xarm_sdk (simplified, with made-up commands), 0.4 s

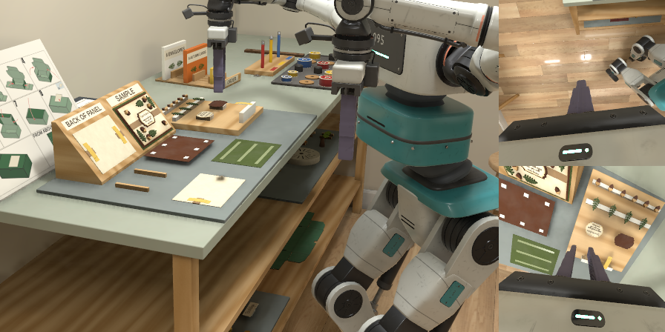R 382 -414 131, 0 0 -100, -44 -90 0, 29. L 400 344 206, -1 0 -100, -57 -82 0, 0. Base. Camera 972 1379 626, -33 -87 -36, -94 35 2
right.set_servo_cartesian([381.6, -413.6, 131.3, 179.9, -0.2, -26.0])
right.set_gripper_position(193)
left.set_servo_cartesian([400.0, 344.2, 205.9, 179.7, 0.2, -34.9])
left.set_gripper_position(0)
base.move(0.0, 0.0, 0.0)

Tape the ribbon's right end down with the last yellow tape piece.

right.set_servo_cartesian([380.8, -414.2, 131.3, 180.0, -0.2, -26.0])
left.set_servo_cartesian([401.1, 343.7, 205.8, 179.8, 0.2, -34.9])
base.move(0.0, -0.1, -10.2)
